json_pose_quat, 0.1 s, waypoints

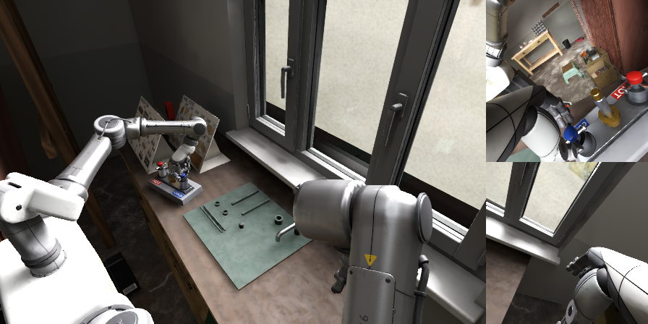R 455 -481 1224, 0 1 -100, 88 -48 0, 104, tips 9 -10 133, 25 112 135, 7 113 135, -11 113 131. L 603 405 911, 0 0 -100, 100 1 0, 34, tips 14 -25 134, 26 -75 135, 7 -76 135, -11 -43 71. Base. Camera 101 -566 1690, 55 61 -57, 71 -70 -5
{"right": {"position": [0.455, -0.481, 1.224], "rotation": [0.003, -0.859, -0.512, -0.002], "gripper": 0.104, "thumb": [0.009, -0.010, 0.133], "index": [0.025, 0.112, 0.135], "middle": [0.007, 0.113, 0.135], "ring": [-0.011, 0.113, 0.131]}, "left": {"position": [0.603, 0.405, 0.911], "rotation": [0.001, -0.702, -0.712, 0.001], "gripper": 0.034, "thumb": [0.014, -0.025, 0.134], "index": [0.026, -0.075, 0.135], "middle": [0.007, -0.076, 0.135], "ring": [-0.011, -0.043, 0.071]}, "base": [0.000, 0.000, 0.000]}

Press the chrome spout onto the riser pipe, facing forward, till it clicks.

{"right": {"position": [0.454, -0.482, 1.224], "rotation": [0.003, -0.857, -0.514, -0.002]}, "left": {"position": [0.604, 0.404, 0.927], "gripper": 0.038, "thumb": [0.014, -0.023, 0.134], "index": [0.026, -0.078, 0.135], "middle": [0.007, -0.078, 0.135]}}
